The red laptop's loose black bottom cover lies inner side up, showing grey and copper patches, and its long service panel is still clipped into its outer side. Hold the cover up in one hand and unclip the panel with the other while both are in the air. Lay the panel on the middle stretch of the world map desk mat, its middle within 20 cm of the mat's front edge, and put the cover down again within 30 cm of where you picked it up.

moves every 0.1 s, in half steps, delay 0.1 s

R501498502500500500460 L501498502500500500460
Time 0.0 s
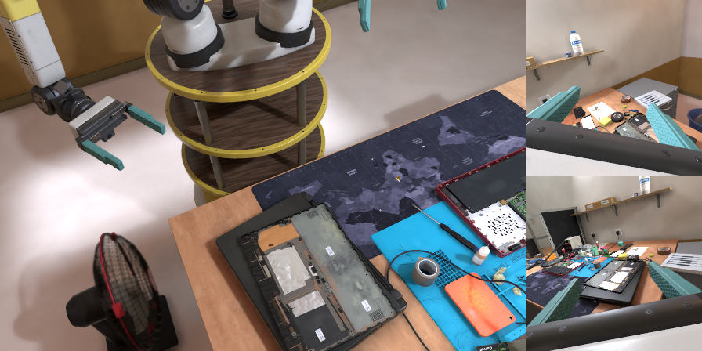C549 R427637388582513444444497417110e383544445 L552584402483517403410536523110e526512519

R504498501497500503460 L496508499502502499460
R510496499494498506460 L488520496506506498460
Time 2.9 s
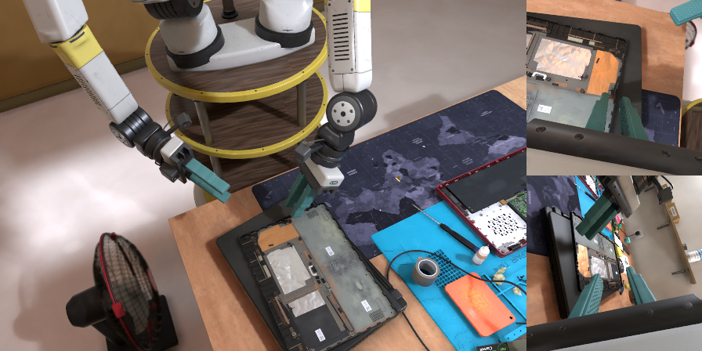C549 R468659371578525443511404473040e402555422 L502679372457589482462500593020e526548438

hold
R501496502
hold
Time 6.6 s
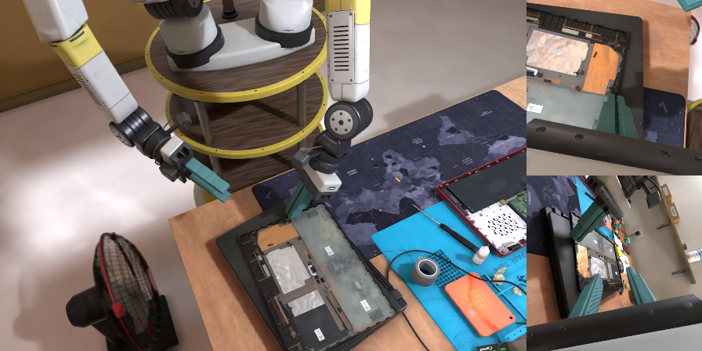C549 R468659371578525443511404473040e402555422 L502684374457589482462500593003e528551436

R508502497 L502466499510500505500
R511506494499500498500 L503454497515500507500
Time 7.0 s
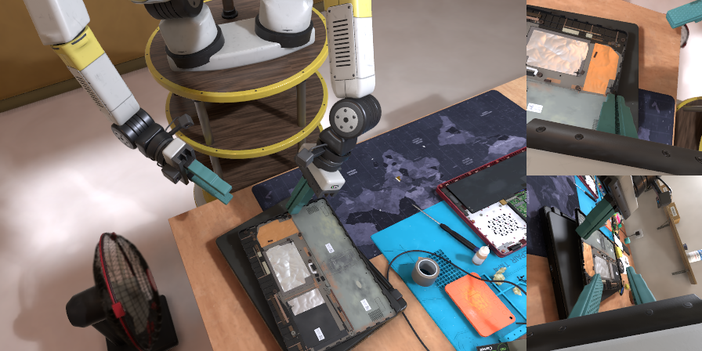C549 R470660370578525443511404473040e403557421 L502678373454588490462491592003e525550437

R513506495 L502442495520500508500
R513504495499500498500 L502450495518500509500
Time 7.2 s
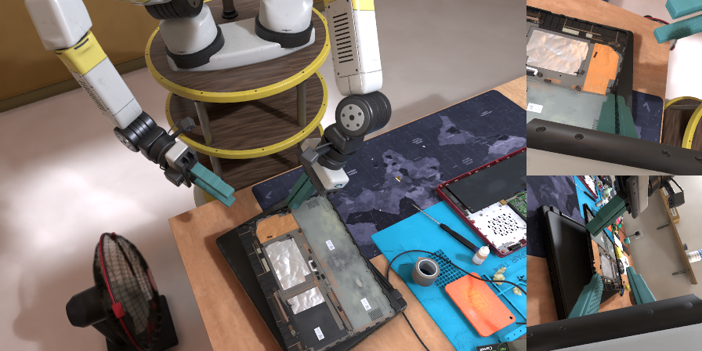C549 R471661369578525443510404473040e404558420 L502672373451587497462482591003e523550437

R509504497 L503464497513500506500
R506502498 L503476501508500504500
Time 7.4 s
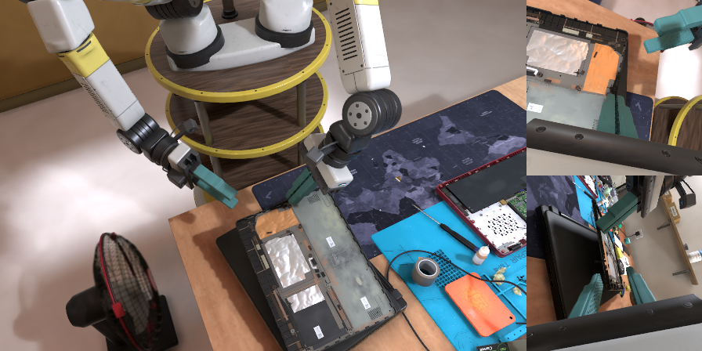C549 R473662369578524443510404473040e404559419 L502666372449586503463474589003e523550436

R503500501 L501488502
hold
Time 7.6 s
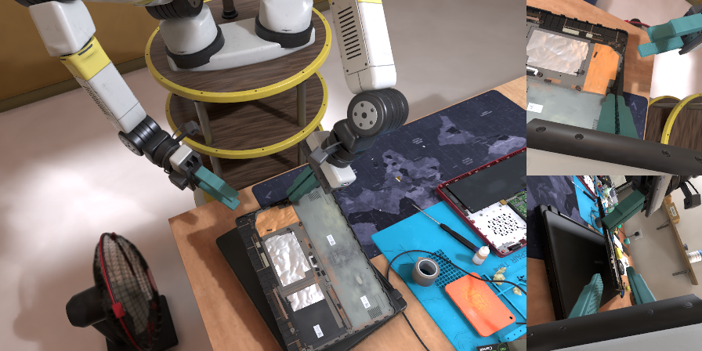C549 R473662368578524443509404473040e404560418 L502663372448585506463471588003e523551436

hold
hold
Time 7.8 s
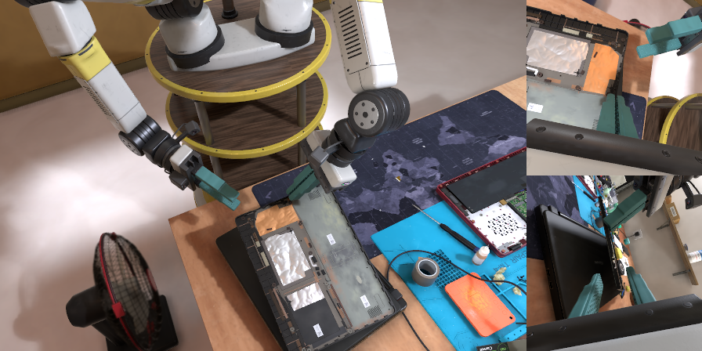C549 R473662368578524443509404473040e404560418 L502663372448585506463471588003e523551436

hold
hold
L501498504
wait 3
R513502493
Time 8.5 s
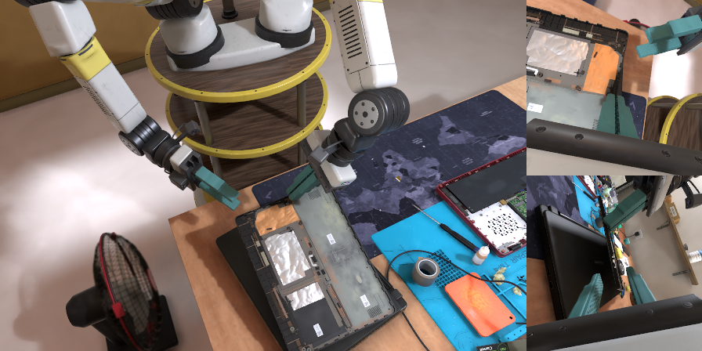C549 R473662368578524443509404473040e404560418 L503663372448585506463471588003e523551436

R526506484
R539512473 L501498502
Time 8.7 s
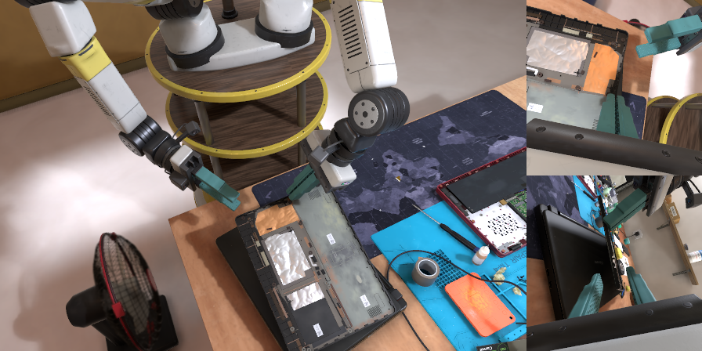C549 R474662368578524443509404473040e405560418 L503663372448585506463471588003e523551436

R548514466
R551516465502502499500
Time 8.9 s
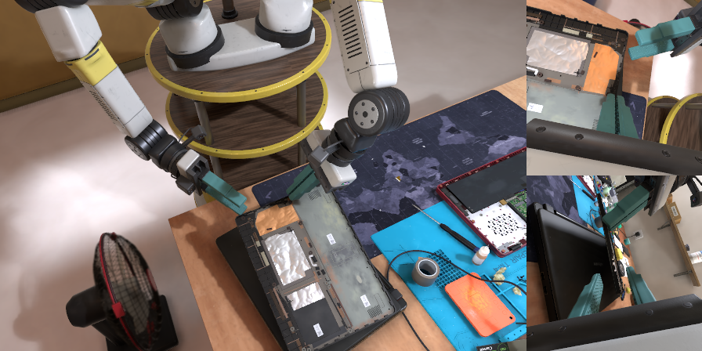C549 R478664365579524443509404473040e407562416 L503663372448585506463471588003e523551436

R549514466
R539510473
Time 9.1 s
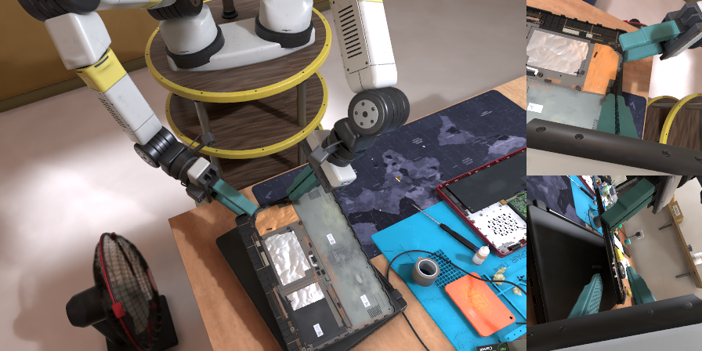C549 R484666360578524443509404473040e411565413 L503663372448585506463471588003e523551436

R526506484
R518502490
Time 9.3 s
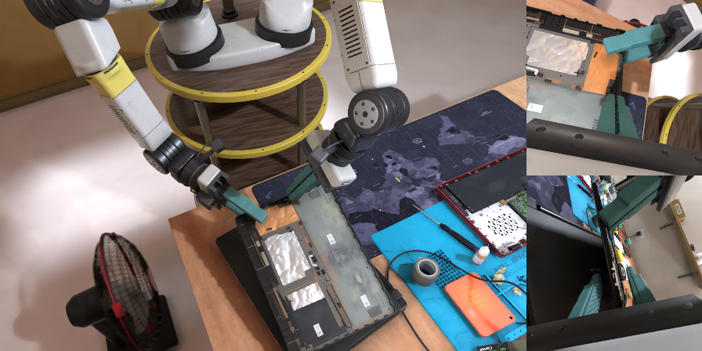C549 R488667357578524443509404472040e414567412 L503663372448585506463471588003e523551436

R512500492
R508500497
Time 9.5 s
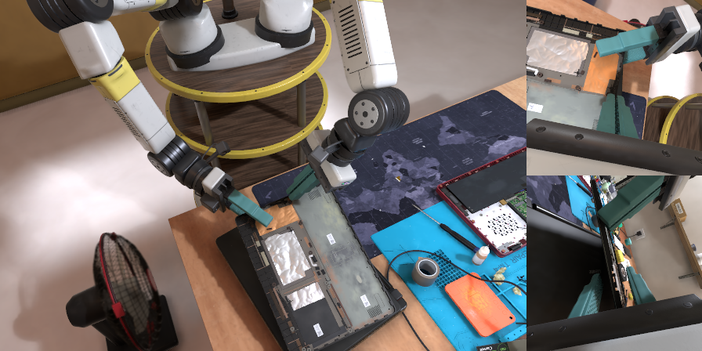C549 R490668356578524442509404472040e415567411 L503663372448585506463471588003e523551436

hold
hold
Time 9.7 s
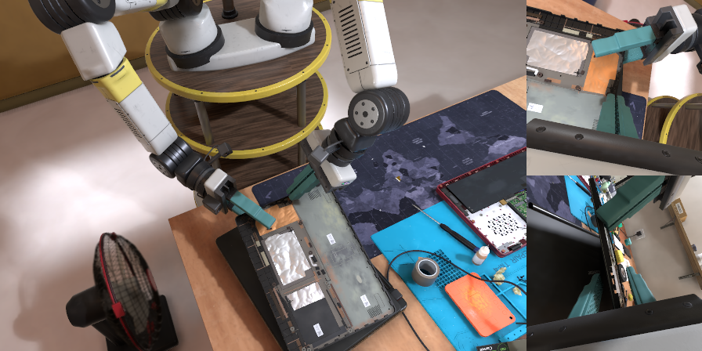C549 R491668355578524442509404472040e416568411 L503663372448585506463471588003e523551436

R499498503500500500460
hold
hold
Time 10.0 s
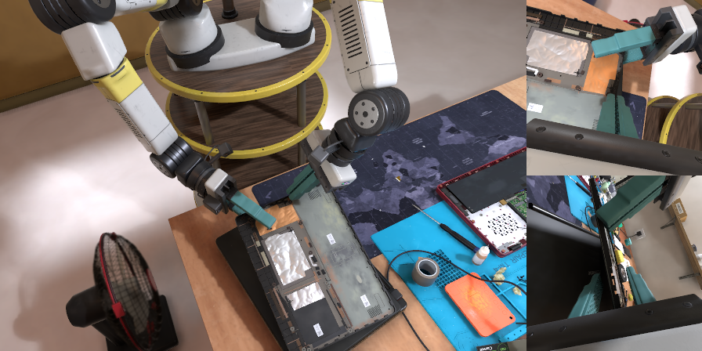C549 R491668355578524442509404472040e416568411 L503663372448585506463471588003e523551436

hold
hold
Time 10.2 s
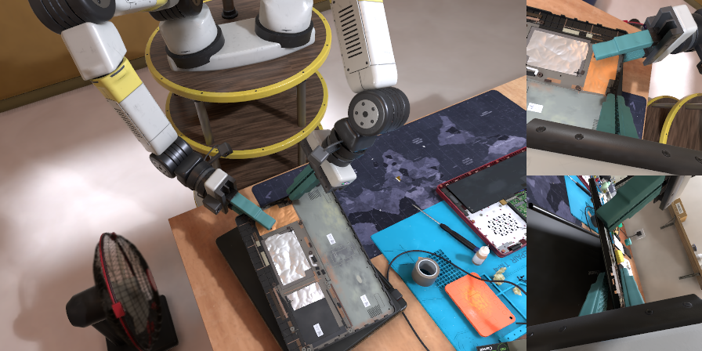C549 R491668355578524442509404472011e416568411 L503663372448585506463471588003e523551436

R501498502
hold
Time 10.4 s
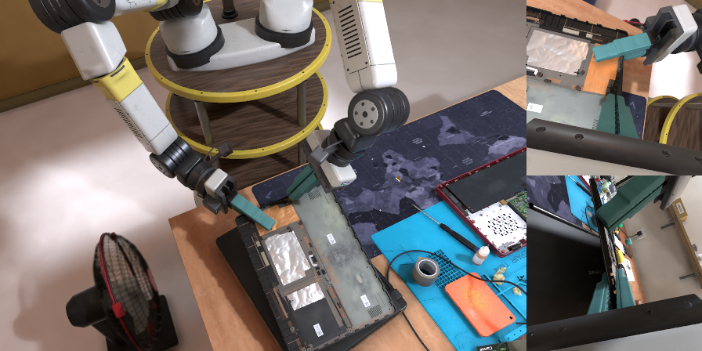C549 R491668355578524443509404472008e416567411 L503663372448585506463471588003e523551436

hold
L499498503498500501517
hold
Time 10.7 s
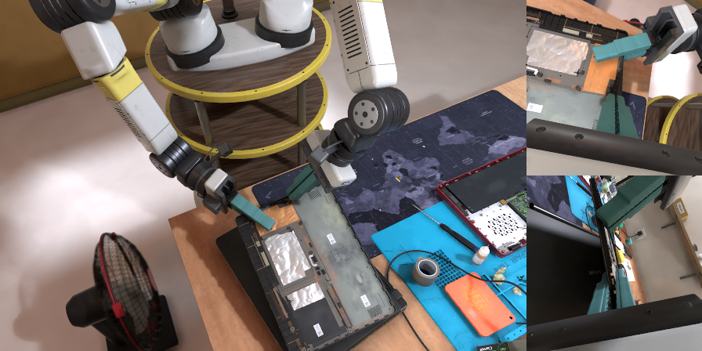C549 R491668355578525443509405472008e416567411 L503663372448585506463471588003e523551436

hold
L501498502501500502500
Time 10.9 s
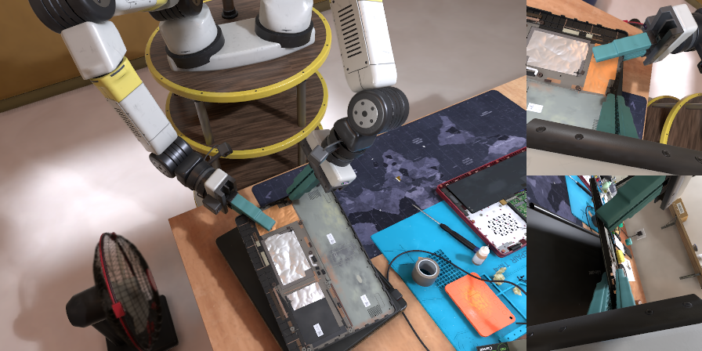C549 R491668355578524443509404472008e416567411 L502663372448585506463471588008e523550436

hold
hold
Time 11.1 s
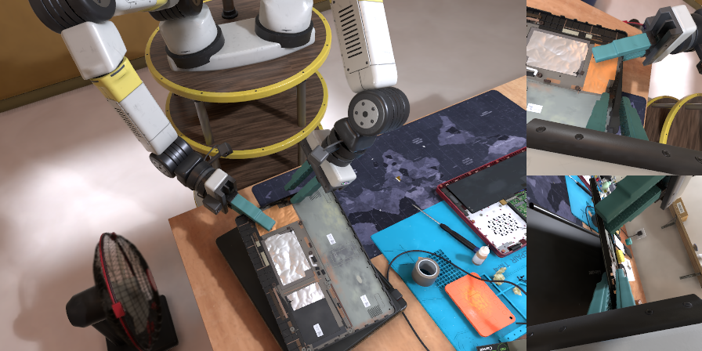C549 R491668355578525443509405472008e416567411 L503663372447585506464471588020e523551436

L503492501498500501500
L508480499496500501500
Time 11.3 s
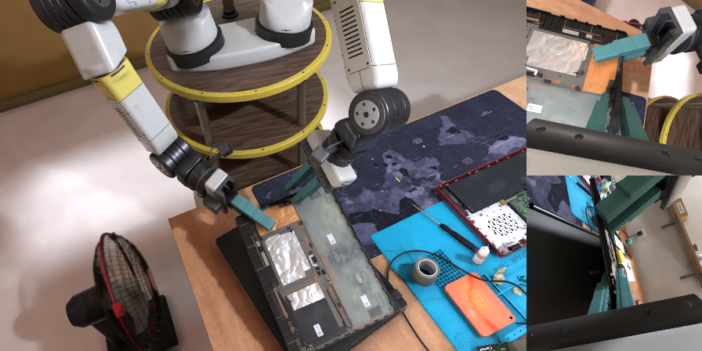C549 R491668355578525443509405472008e416567411 L503663372447585506464471588020e523551436

L523462498491500503540
L546448503481500507540
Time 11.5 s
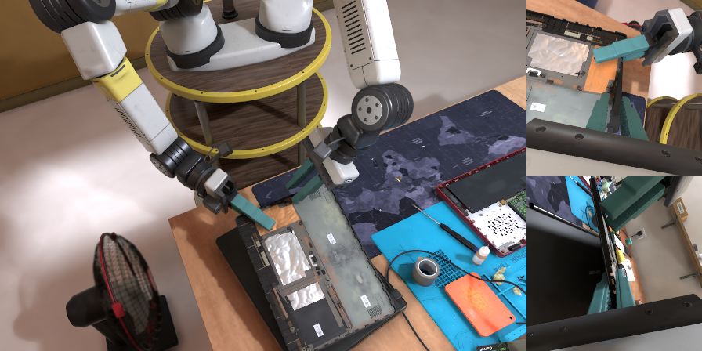C549 R491668355578525443509405472008e416567411 L504660371446584505464472589020e524550437

R501492502499500498500 L567446510474500509540
R503482503503500497500 L584454517470498511540
